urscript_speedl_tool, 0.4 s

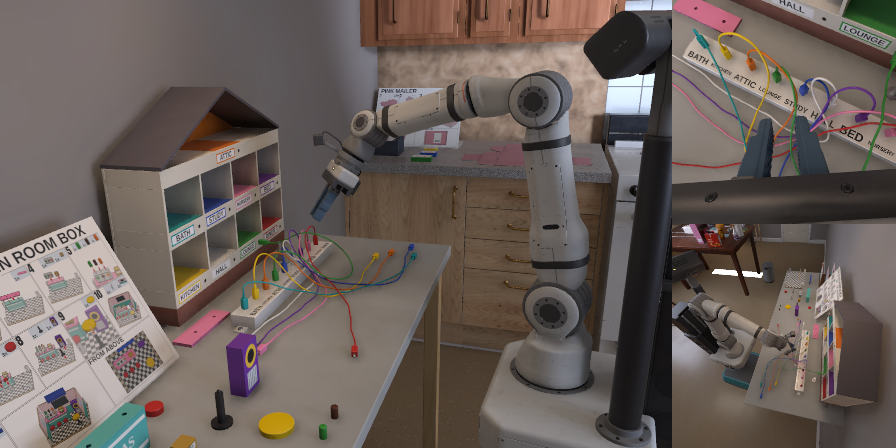R -55 387 1279, -56 82 -13, -21 0 98, 19. Base. Camera 562, -1 31 95, 100 3 0

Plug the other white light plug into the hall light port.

speedl(in_tool([0.140, -0.195, 0.097, 0.34, 0.01, -0.46]), a=5)
rq_move(212)
set_base([0.000, 0.000, 0.000])
